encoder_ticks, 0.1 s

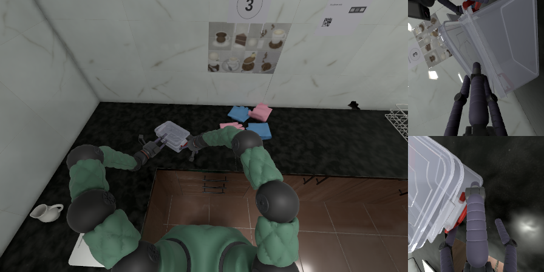R joints -14 57 30 63 35 11 -51, 645 139 900, 32 50 -81, 52 -81 -29, 91. L joints 34 46 28 81 -73 -64 -82, 657 270 983, 84 -54 -10, -8 5 -100, 26. Torso joints 338. Camera 51 6 1801, 61 3 -79, 4 -100 0
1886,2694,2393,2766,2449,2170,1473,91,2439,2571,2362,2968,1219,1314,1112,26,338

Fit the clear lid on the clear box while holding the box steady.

1886,2696,2391,2766,2447,2170,1475,89,2453,2555,2366,2985,1206,1315,1109,26,338
